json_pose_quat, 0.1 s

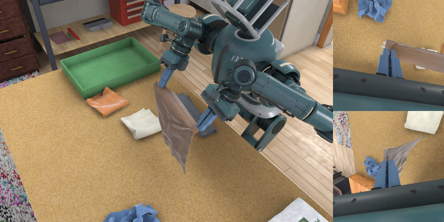R 443 45 320, 50 0 -87, -80 -38 -46, 3. L 441 277 316, 49 -13 -86, -1 -99 15, 3. Base. Camera 871 787 999, -37 -62 -69, -86 51 1
{"right": {"position": [0.443, 0.045, 0.320], "rotation": [0.144, -0.804, 0.536, -0.212], "gripper": 0.003}, "left": {"position": [0.441, 0.277, 0.316], "rotation": [0.074, 0.964, 0.014, 0.254], "gripper": 0.003}, "base": [0.000, 0.000, 0.000]}

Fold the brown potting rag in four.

{"right": {"position": [0.422, 0.044, 0.323], "rotation": [0.139, -0.801, 0.542, -0.214], "gripper": 0.004}, "left": {"position": [0.421, 0.278, 0.319], "rotation": [0.070, 0.965, 0.017, 0.254], "gripper": 0.004}}
